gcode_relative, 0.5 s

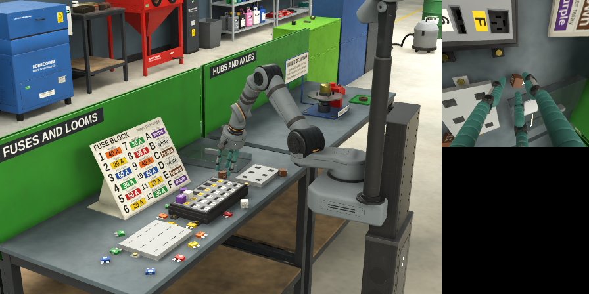R 643 -183 872, 32 -14 -94, 78 60 17, 45. Base. Camera -466 2002 1875, 43 -83 -35, -89 -46 0

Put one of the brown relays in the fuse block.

G91 G1 X-3.8 Y-3.8 Z-20.5 A-0.1 B0.2 C0.2 S45.0
